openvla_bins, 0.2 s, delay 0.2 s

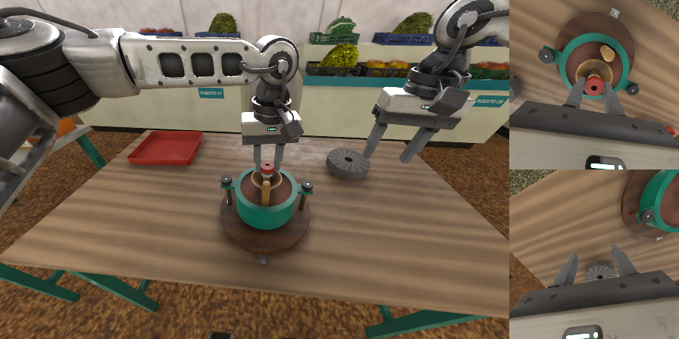R 274 -32 352, 0 75 66, -97 -16 17, 60. L 30 -10 398, 0 75 66, -100 6 -6, 34. Base. Head 3 41. Camera 438, 0 -75 -66

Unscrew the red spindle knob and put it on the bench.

128 128 128 128 128 128 140 128 128 128 126 64 72 0 128 128 128 128 128
